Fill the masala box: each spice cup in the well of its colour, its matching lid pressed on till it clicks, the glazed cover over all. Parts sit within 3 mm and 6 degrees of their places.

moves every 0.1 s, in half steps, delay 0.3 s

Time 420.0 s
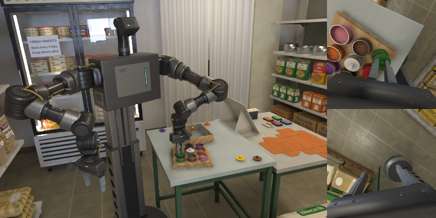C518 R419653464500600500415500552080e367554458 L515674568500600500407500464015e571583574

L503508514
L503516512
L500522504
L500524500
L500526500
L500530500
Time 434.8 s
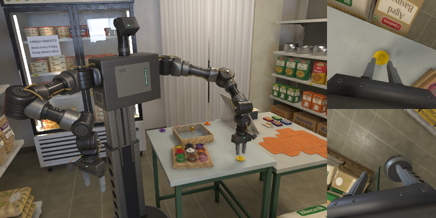C518 R419653464500600500415500552080e367554458 L606685575500600500407500464032e590576618

L500514498
hold
L500500500500500500468
hold
hold
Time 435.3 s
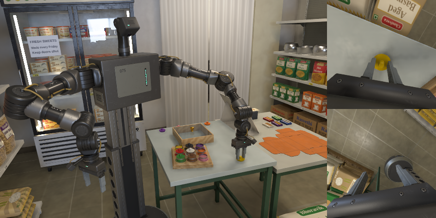C518 R419653464500600500415500552080e367554458 L607692575500600500407500464032e588580616

hold
hold
hold
L498498500
L490486497
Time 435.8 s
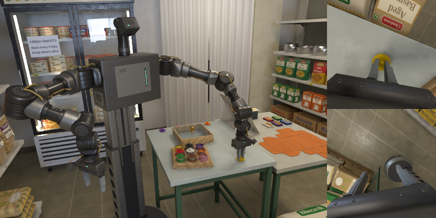C518 R419653464500600500415500552080e367554458 L607692575500600500407500464015e588580616

L477472492
L446466485
L420466477
L403468470
L401470469
L399470467
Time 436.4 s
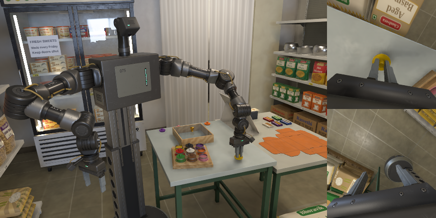C518 R419653464500600500415500552080e367554458 L599687573500600500407500464015e589576619

L399470469e497494462
L399470469
L399474471
L397482469
L397488467
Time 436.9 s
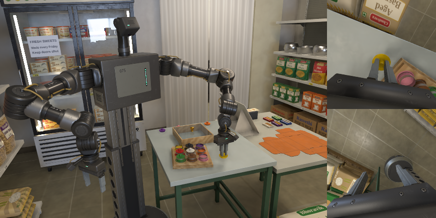C518 R419653464500600500415500552080e367554458 L573679565500600500407500464015e589575612

L397492469
L397492469
L397492469e460514409
L395490467e453500398
L395488467e446490392
